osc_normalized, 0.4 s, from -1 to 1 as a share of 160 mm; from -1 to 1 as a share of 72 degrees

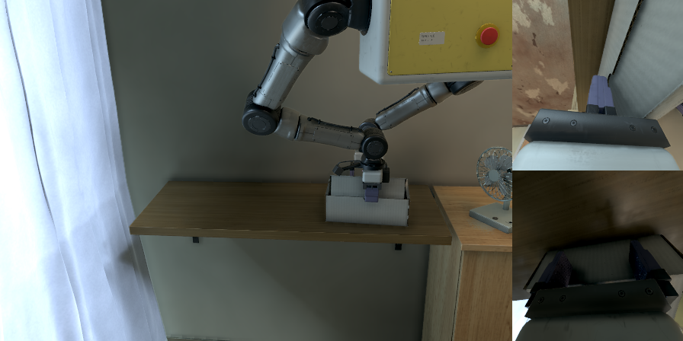R 462 22 69, -5 2 -100, -25 -97 0, 94. L 254 62 98, 9 -3 -100, 96 -25 9, 0. Base. Camera -1088 414 683, 94 -1 -34, -2 -100 -4

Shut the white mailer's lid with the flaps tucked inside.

[0.000, 0.000, 0.000, 0.000, 0.000, 0.000, -0.99, -0.018, 0.006, -0.219, 0.005, 0.013, 0.000, 1.00, 0.000, 0.000, 0.000]
